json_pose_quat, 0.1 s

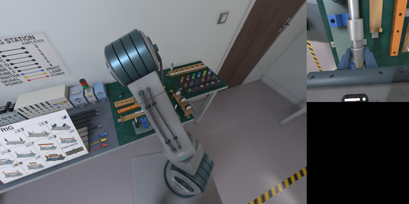R 456 82 126, 0 0 -100, 97 23 0, 30. Base. Head -9 52. Camera -1 139 770, 61 -9 -78, -15 -99 0
{"arm": {"position": [0.456, 0.082, 0.126], "rotation": [0.001, 0.622, 0.783, 0.003], "gripper": 0.030}, "base": [0.000, 0.000, 0.000], "head": [-0.149, 0.900]}

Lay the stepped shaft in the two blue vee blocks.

{"arm": {"position": [0.427, 0.056, 0.106], "rotation": [0.001, 0.622, 0.783, 0.001], "gripper": 0.019}, "head": [-0.146, 0.900]}
